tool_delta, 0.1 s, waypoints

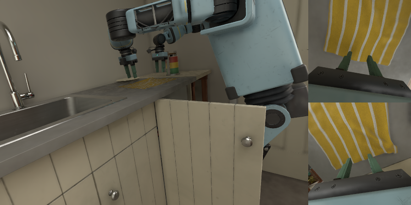R 33 89 1160, -8 99 -7, -68 0 74, 48. L -144 86 970, 8 99 10, 74 1 -67, 46. Base. Camera 1064, -3 26 96, 99 12 0

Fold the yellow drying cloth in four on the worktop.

R500496500501500493500 L500500500500500500500 B500500500
